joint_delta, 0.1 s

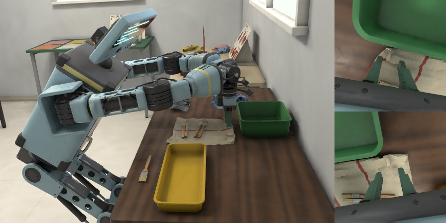R joints 134 5 -92 45 97 -94 36, 671 -73 75, 0 1 -100, 7 -100 -1, 34. L joints 133 9 -95 49 97 -92 41, 672 103 53, 0 1 -100, 2 -100 -1, 34. Torso joints 272. Base. Camera 609 -1432 645, -13 93 -35, 99 11 -6

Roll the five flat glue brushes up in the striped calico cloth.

R526573488627526501484500 L517504506505507482502500 B500500500
